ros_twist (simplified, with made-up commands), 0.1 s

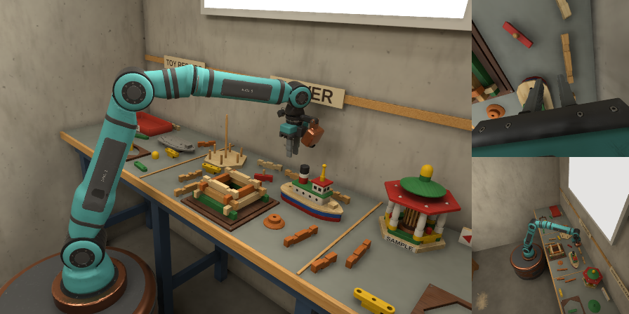R 827 -89 138, 5 2 -100, 93 35 5, 26. Base. Camera 155 -1129 636, 36 85 -40, 93 -38 4

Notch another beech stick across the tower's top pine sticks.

twist: {linear: {x: 0.128, y: 0.028, z: -0.104}, angular: {x: 0.01, y: -0.04, z: -0.01}}
gripper: {position: 0.026}
cmd_vel: {linear: {x: 0.000, y: 0.000}, angular: {z: 0.00}}
